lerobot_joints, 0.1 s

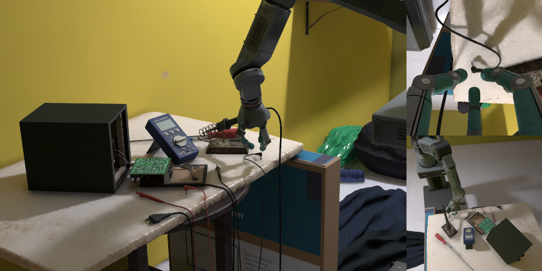R joints -24 59 97 -49 40 72, 553 119 57, 7 -35 -93, 90 -38 22, 23, tips 0 -20 146, 17 9 146, -17 10 146. Torso joints 497. Camera -391 1762 760, 54 -77 -33, -83 -56 -4
{"j1.pos": -23.5, "j2.pos": 59.4, "j3.pos": 96.9, "j4.pos": -48.9, "j5.pos": 39.8, "j6.pos": 72.5, "grip.pos": 16, "thumb_x.pos": 0.0, "thumb_y.pos": -19.7, "thumb_z.pos": 146.4, "index_x.pos": 17.2, "index_y.pos": 9.2, "index_z.pos": 146.3, "middle_x.pos": -17.1, "middle_y.pos": 10.0, "middle_z.pos": 146.3, "t1.pos": 497.1}

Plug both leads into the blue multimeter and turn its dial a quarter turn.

{"j1.pos": -23.4, "j2.pos": 59.9, "j3.pos": 96.9, "j4.pos": -49.2, "j5.pos": 39.3, "j6.pos": 73.0, "grip.pos": 17, "thumb_x.pos": 0.0, "thumb_y.pos": -19.7, "thumb_z.pos": 146.4, "index_x.pos": 17.5, "index_y.pos": 9.5, "index_z.pos": 146.4, "middle_x.pos": -17.5, "middle_y.pos": 9.5, "middle_z.pos": 146.4, "t1.pos": 497.1}
